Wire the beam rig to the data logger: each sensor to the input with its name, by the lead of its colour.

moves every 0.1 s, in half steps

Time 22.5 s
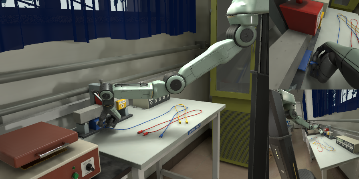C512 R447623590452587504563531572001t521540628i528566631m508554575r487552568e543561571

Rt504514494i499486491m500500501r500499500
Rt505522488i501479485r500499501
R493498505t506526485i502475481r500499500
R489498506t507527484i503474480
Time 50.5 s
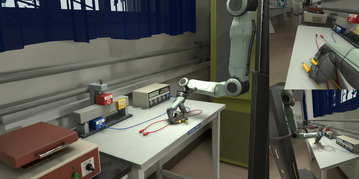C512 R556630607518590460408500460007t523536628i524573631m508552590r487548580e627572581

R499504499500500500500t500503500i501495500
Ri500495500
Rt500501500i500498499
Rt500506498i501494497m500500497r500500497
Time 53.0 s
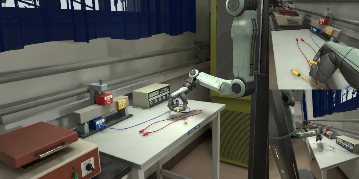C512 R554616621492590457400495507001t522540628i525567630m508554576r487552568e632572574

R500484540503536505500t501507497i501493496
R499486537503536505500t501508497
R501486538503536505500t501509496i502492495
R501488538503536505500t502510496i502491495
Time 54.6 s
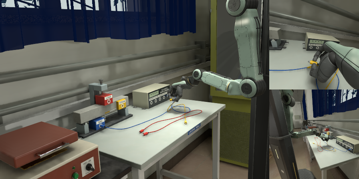C512 R551609660456590499464484592000t521541628i526567631m508554576r487552568e640571564

R491508543499538499500
R491508543499538499500
R491510543497536497500
R491512543496536499500
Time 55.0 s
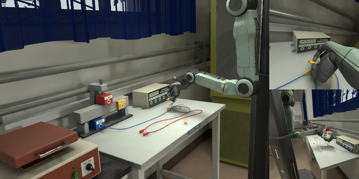C512 R549611670458590509492487599000t521541628i526567631m508554576r487552568e636572571

R490514545496536499500
R489514543494536498500
R487516542493536499500
R484518542493536502500
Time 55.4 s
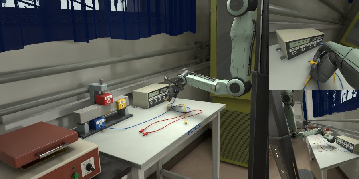C512 R547614680462591516519491598000t521541628i526567631m508554576r487552568e628572580

R483518544493536502500
R481516542494536500500
R480516541496536502500
R477518538495536503500t503511495
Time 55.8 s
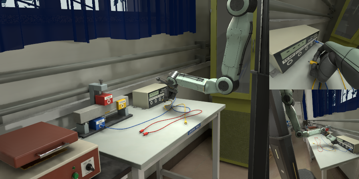C512 R543618690465591522546496589000t521541628i526567631m508554576r487552568e616571591

R475516534495532503500
R476512530496528502500
R480508520497520500500
R485504511500512500500
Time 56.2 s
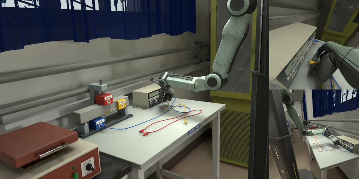C512 R538622696469591526564500577000t522541628i526567631m508554576r487552568e605567600

R493500505t503509496i500491495
Rt503506498i500494497m500501499r500500499
Rt503504498i500495497
hold
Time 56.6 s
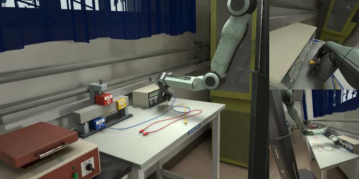C512 R537622697470591527565500576001t523541629i525567631m508555575r487552567e603566601

Rt501505498
hold
hold
R493500505
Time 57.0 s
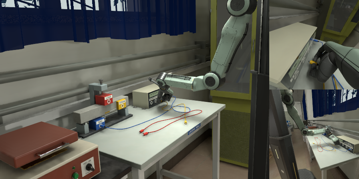C512 R537622697470591527565500576001t523540629i525567631m508555575r487552567e603566601

R486500509
R485502511
R485500511
R488500508
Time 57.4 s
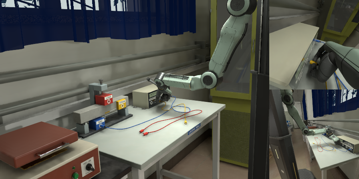C512 R534622699470591527565500576001t523540629i525567631m508555575r487552567e600565603

R492500506
R495500506
R495498506
R496500504t502507497i501493496r500500501
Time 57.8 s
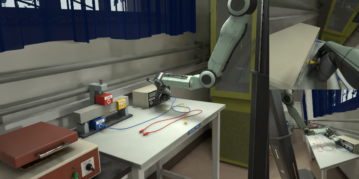C512 R533622700470591527565500576001t522540628i525567631m508555575r487552567e599564604

R496500504t502508497
Rt502509496i501492495
Rt503510496i502491495
Rt503511495i502490494
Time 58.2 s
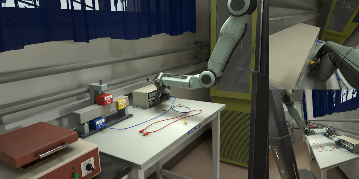C512 R533622701469591527565500576001t522541628i525567630m508555575r487552568e599564605

Rt503514494i503487492m500499501
Rt504522489i504480487m500499502r500499501
Rt505526485i505476483m500499501r500499500
R493500505t505526485i504475482
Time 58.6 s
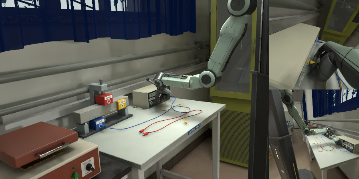C512 R533622701469591527565500576000t522541628i526567631m508554576r487552568e599564605

R492500506t505527485
R489500509
R485500511r500501500
R484500512
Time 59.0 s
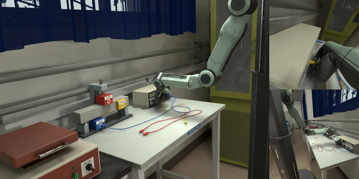C512 R531622701469591527565500576000t521542628i525567631m508554576r487551568e597563606

R485500514
hold
hold
hold
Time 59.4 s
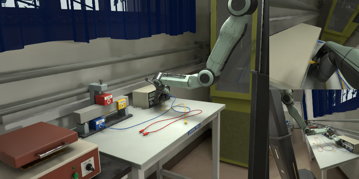C512 R531622702470591527566500576000t520542628i525567631m508554576r487552568e596563606

R495500506
R500500500t504520489i504480487
R500500500t501507497i501492497
Rt499500500i499500500
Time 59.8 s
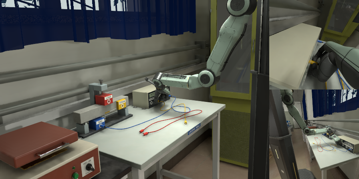C512 R531622702469591527565500576000t521542628i525567631m508554576r487552568e597563605

Rt500499500i500501500
hold
R500502500t500499499i500501499
R504500496t500497500i500503500
